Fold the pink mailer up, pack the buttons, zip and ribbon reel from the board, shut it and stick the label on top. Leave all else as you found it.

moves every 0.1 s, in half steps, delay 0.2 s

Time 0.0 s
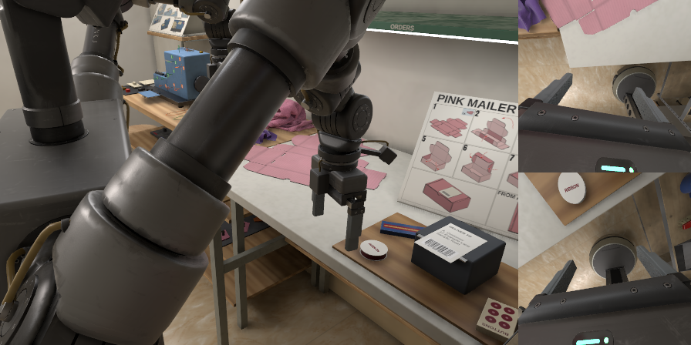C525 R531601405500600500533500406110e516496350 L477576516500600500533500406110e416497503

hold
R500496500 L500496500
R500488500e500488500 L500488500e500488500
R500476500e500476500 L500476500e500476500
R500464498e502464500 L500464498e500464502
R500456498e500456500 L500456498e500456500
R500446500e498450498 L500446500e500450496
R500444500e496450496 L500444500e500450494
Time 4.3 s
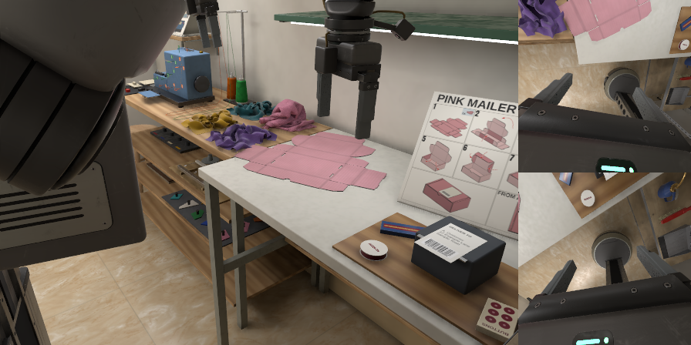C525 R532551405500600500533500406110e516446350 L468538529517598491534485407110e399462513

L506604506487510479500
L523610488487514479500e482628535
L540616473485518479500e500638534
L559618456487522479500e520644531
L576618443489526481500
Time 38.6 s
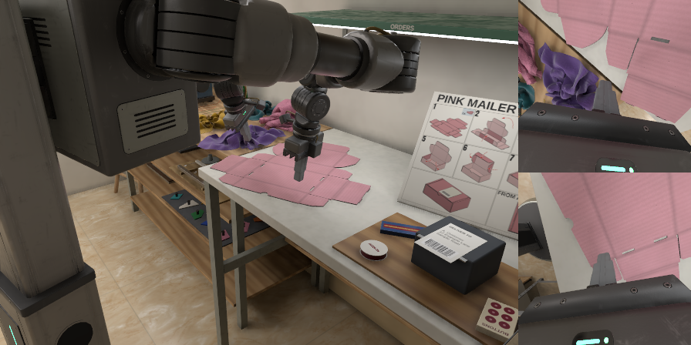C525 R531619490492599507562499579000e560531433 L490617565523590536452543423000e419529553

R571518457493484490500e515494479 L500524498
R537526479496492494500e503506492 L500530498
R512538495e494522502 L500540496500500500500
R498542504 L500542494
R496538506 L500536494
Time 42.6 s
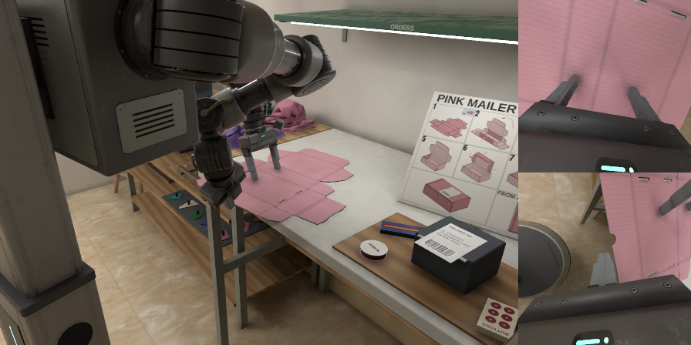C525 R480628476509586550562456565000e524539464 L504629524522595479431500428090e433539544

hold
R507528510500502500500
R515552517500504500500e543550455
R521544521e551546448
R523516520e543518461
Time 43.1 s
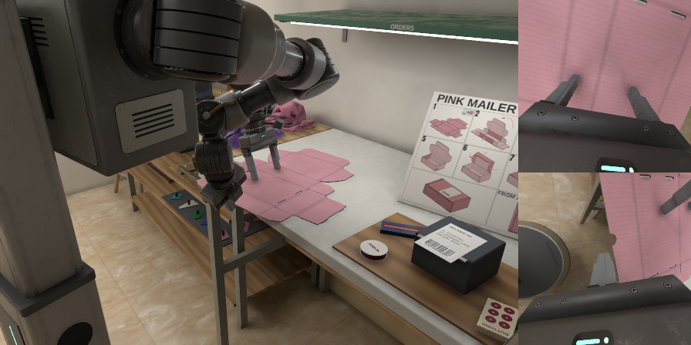C525 R481633478510586550563456564000e528543460 L504629524523595478431500428090e433539544

R517490517e525494482
R509474509
R507466510
R509462511
R513460515
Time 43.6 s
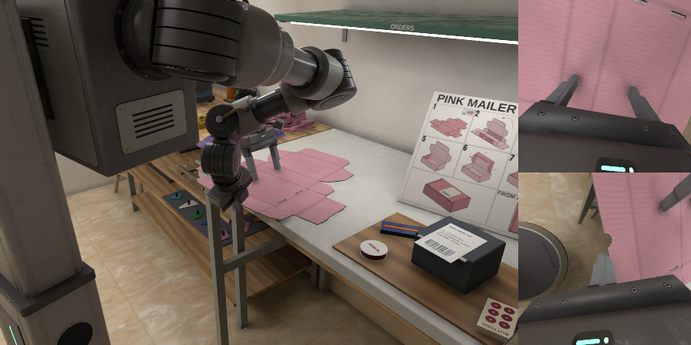C525 R484631480510586549564456564000e534543456 L504629524523595479431500428090e433539544

R517460519500500500500
R526462526494500504500
R532462532491500511500
R539468539487500515500
R541480541487500515500
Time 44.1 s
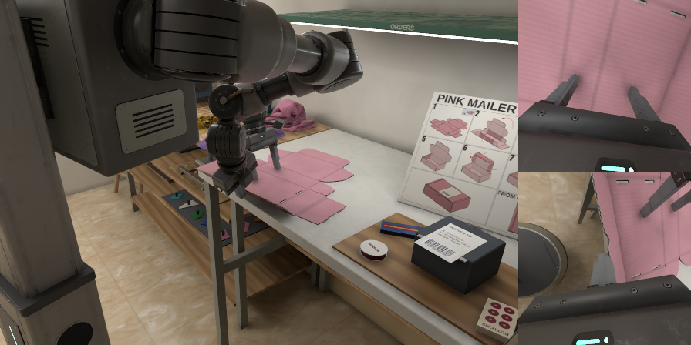C525 R488622484508588546565461565000e540533455 L504629524523595479431500428090e433539544

R543494543487500515500
R541504541487500513500e536486468
R539514539489500513500e524494474
R532520532493500509500
R522516523496502504500
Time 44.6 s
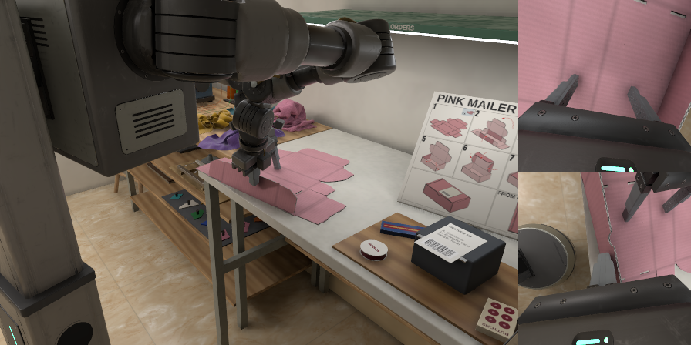C525 R496620493496593536569477569000e551529445 L504629524523595479431500428090e433539544

R513508507
R508490477
R508478447504500496500
R511484429504500496500
R511496431504500496500
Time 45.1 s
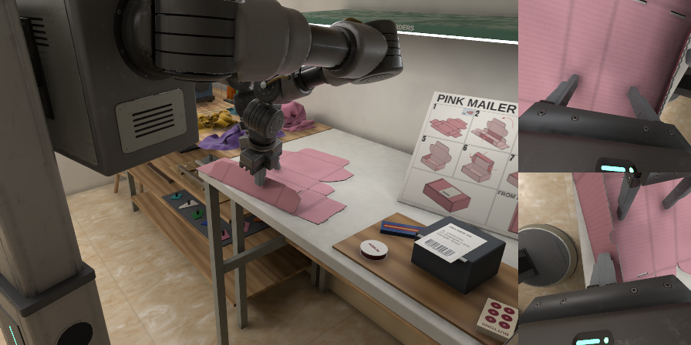C525 R499620492495594534569479569000e552529444 L504629524523595478431500428090e433539544

R512504435502500496500
R512506439502500496500
R526512438500502496500e524506462
R542516439500502496500
R548518445498502494500
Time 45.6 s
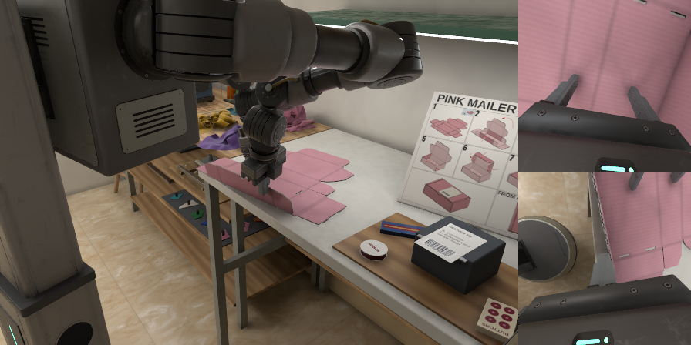C525 R501619476498593537568474568000e558530436 L504629524523595479431500428090e433539544

R543518453
R526512470
hold
hold
hold
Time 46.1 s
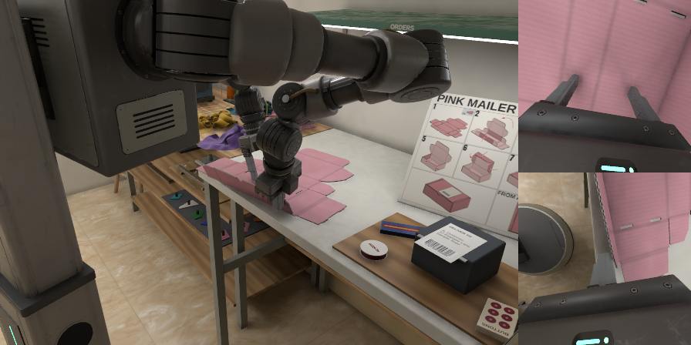C525 R510622464501593537568473568000e565532422 L504629524523595479431500428090e433539544

hold
hold
R511494509
R521488517500498498500
R530482528
R530480536
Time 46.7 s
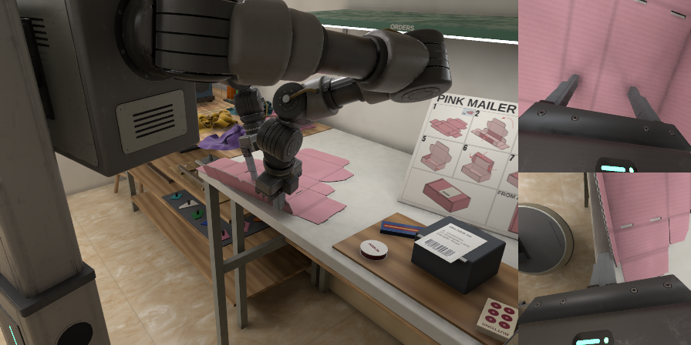C525 R511622465501593536568473568000e566531422 L504629524523595479431500428090e433539544

R517476547
R500474552e487466541
R477478552
R461486545
R450496533
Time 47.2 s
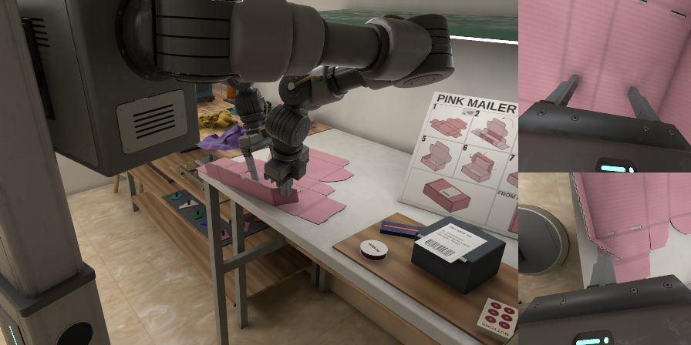C525 R514616474502593536568472568000e564524428 L504629524522595479431500428090e433539544

R446506526
R445518516
R449528509
R466526502
hold
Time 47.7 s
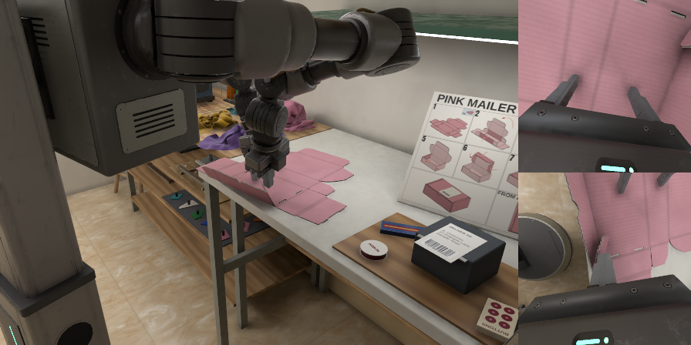C525 R503616481502593536568472568000e556525440 L504629524523595479431500428090e433539544

R518492499498500502500
R542474497496500502500e530464470
R556464496494500502500e539448461
R560464498492498501500e532450462
R575468511482482497500
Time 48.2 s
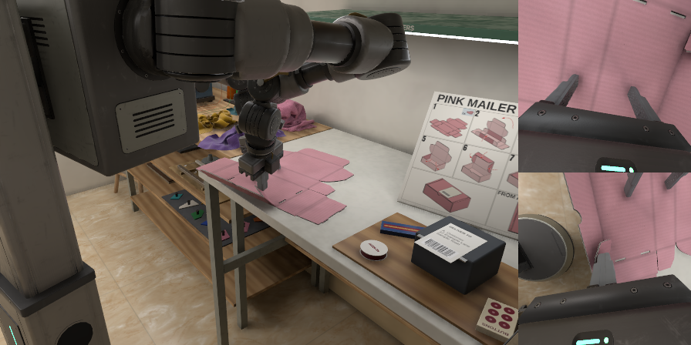C525 R503616480501594535568473568000e557523439 L504629524523595479431500428090e433539544

R592476522474466494500
R604498529470462494500
R610518529474466496500
R614532528478468495500
R612540527480470497500e489504519
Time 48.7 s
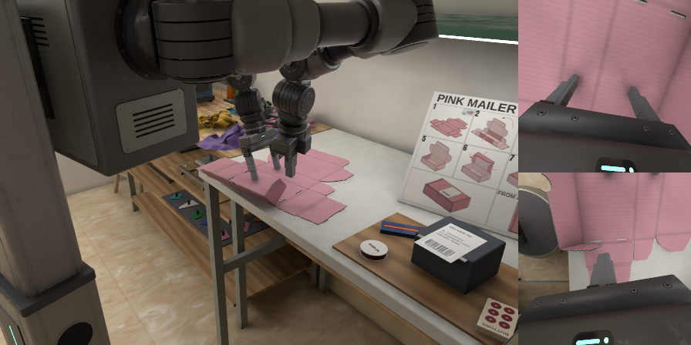C525 R523611484499598518551485585000e562514433 L504629524523595479431500428090e433539544

R606548525480474497500
R596554524484478497500
R563560518490484497500
R529558510
R506540504
